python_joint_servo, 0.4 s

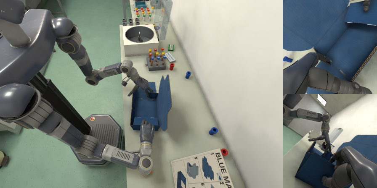R joints 21 31 -7 57 82 -103 -95, 491 -117 61, 2 67 -74, 3 74 67, 23, tips 15 20 125, 15 74 126, 6 44 74, -10 40 66, -22 39 59. L joints 7 11 -14 106 9 -83 -10, 467 135 39, -5 2 -100, -95 32 5, 96, tips 79 22 100, 23 -106 124, 0 -127 120, -10 -41 66, -21 -39 60. Torso joints 579. Base. Camera 487 -425 838, -2 57 -82, 100 3 0
right.servo_j([0.372, 0.542, -0.129, 0.989, 1.430, -1.792, -1.657])
right.gripper.move(0.023)
right.move_thumb(0.015, 0.020, 0.125)
right.move_index(0.015, 0.074, 0.126)
right.move_middle(0.006, 0.044, 0.074)
right.move_ring(-0.010, 0.040, 0.066)
right.move_little(-0.022, 0.039, 0.059)
left.servo_j([0.123, 0.187, -0.244, 1.851, 0.153, -1.448, -0.171])
left.gripper.move(0.096)
left.move_thumb(0.079, 0.022, 0.100)
left.move_index(0.023, -0.106, 0.124)
left.move_middle(0.000, -0.127, 0.120)
left.move_ring(-0.010, -0.041, 0.066)
left.move_little(-0.021, -0.039, 0.060)
torso.move(0.579)
base.move(0.000, 0.000, 0.000)

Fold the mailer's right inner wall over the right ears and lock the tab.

right.servo_j([0.370, 0.542, -0.129, 0.986, 1.430, -1.790, -1.659])
right.gripper.move(0.021)
right.move_thumb(0.015, 0.021, 0.124)
right.move_index(0.015, 0.071, 0.125)
right.move_middle(0.006, 0.044, 0.075)
right.move_little(-0.021, 0.039, 0.060)
left.servo_j([0.108, 0.188, -0.250, 1.848, 0.129, -1.454, -0.123])
left.move_thumb(0.079, 0.022, 0.099)
left.move_index(0.020, -0.102, 0.125)
left.move_middle(0.004, -0.126, 0.121)
